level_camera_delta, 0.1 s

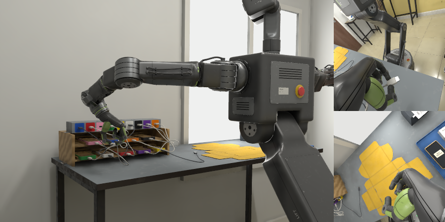R 526 38 1807, -77 42 -48, 1 77 64, 8, tips 17 30 107, 18 64 108, 6 44 74, -10 40 66, -21 39 59. L -202 194 1233, -1 98 -19, -100 1 7, 5, tips 18 -31 107, 19 -58 109, 7 -45 62, -10 -43 56, -22 -42 51. Base. Camera 303, 0 5 100, 100 -1 0

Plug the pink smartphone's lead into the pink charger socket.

R500500500500500500501t500500500i500500500m500500500r500500500l500500500 L496485515499529500495t499497497i501510494m500500500r500500500l501501501 B500500500
